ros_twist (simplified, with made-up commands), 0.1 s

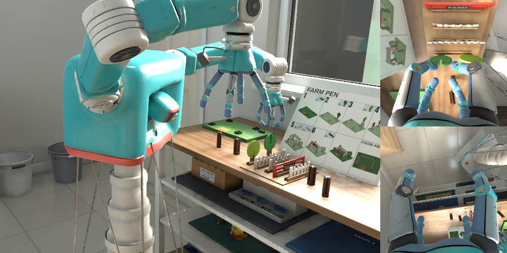R 398 -272 337, 0 0 -100, 0 100 0, 126, tips 0 -73 123, 72 0 123, 0 72 123, -72 0 123. L 431 320 148, 0 -1 -100, 17 -98 1, 37, tips 0 27 123, 24 0 123, 0 -23 123, -24 0 123. Base. Camera 550 -1124 524, -28 92 -27, 96 29 2

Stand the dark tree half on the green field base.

right_twist: {linear: {x: 0.000, y: 0.000, z: 0.000}, angular: {x: 0.00, y: 0.00, z: 0.00}}
right_gripper: {position: 0.126}
right_thumb: {thumb_x: 0.000, thumb_y: 0.000, thumb_z: 0.000}
right_index: {index_x: 0.000, index_y: 0.000, index_z: 0.000}
right_middle: {middle_x: 0.000, middle_y: 0.000, middle_z: 0.000}
right_ring: {ring_x: 0.000, ring_y: 0.000, ring_z: 0.000}
left_twist: {linear: {x: 0.000, y: 0.000, z: 0.000}, angular: {x: 0.00, y: 0.00, z: 0.00}}
left_gripper: {position: 0.029}
left_thumb: {thumb_x: 0.000, thumb_y: -0.038, thumb_z: -0.013}
left_index: {index_x: -0.074, index_y: 0.000, index_z: -0.025}
left_middle: {middle_x: 0.000, middle_y: 0.077, middle_z: -0.025}
left_ring: {ring_x: 0.074, ring_y: 0.000, ring_z: -0.025}
cmd_vel: {linear: {x: 0.000, y: 0.000}, angular: {z: 0.00}}
